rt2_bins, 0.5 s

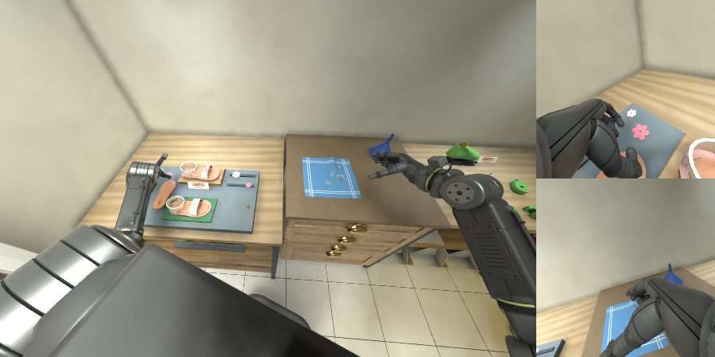R 579 -105 281, 3 84 -55, 100 -6 -5, 81, tips 13 -10 103, 18 89 104, 3 90 105, -11 90 102, -24 88 86. L 391 641 81, 45 -1 -89, -1 -100 1, 21, tips 13 -16 91, 14 -63 91, 5 -37 63, -9 -34 56, -18 -33 50. Base. Camera 122 32 666, 57 26 -78, 41 -91 0

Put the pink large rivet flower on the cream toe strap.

0 128 128 128 128 128 128 0 128 128 128 128 128 128 128 128 128 128 128 128 128 128 128 138 142 110 128 129 176 187 128 128 128 128 128 128 128 128 128 128 128 128 128 128 128 128 128 128
